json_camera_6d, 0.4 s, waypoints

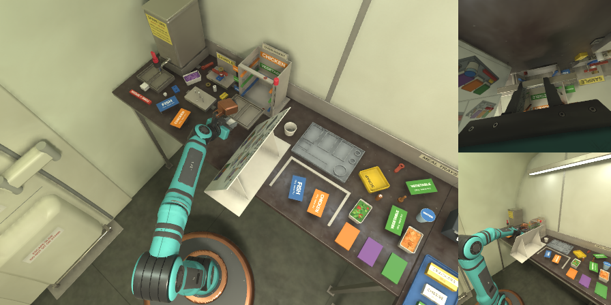R 9 -141 1291, 57 -35 74, -77 -53 34, 35. Base. Camera 2041, -6 -47 -88
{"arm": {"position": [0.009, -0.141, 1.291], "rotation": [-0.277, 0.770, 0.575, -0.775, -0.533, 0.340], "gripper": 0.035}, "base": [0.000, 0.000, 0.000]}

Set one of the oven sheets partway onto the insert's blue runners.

{"arm": {"position": [0.034, -0.153, 1.328], "rotation": [-0.275, 0.769, 0.577, -0.775, -0.533, 0.341], "gripper": 0.025}, "base": [0.000, 0.000, 0.000]}
